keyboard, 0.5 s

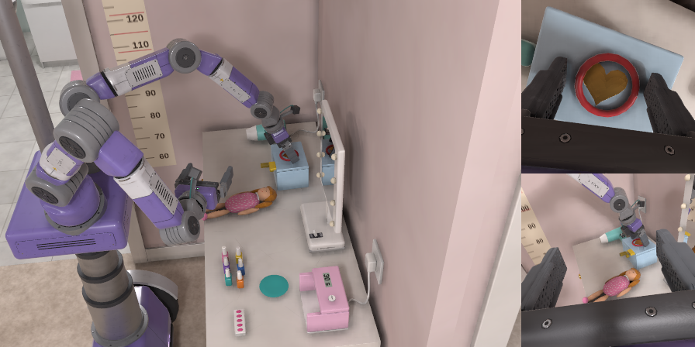R -175 891 1136, 22 7 97, 98 -2 -22, 94. L 38 1181 1598, 38 92 11, 28 0 -96, 81. Camera 1290, -3 62 78, 100 5 0

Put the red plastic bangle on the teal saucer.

L> x23
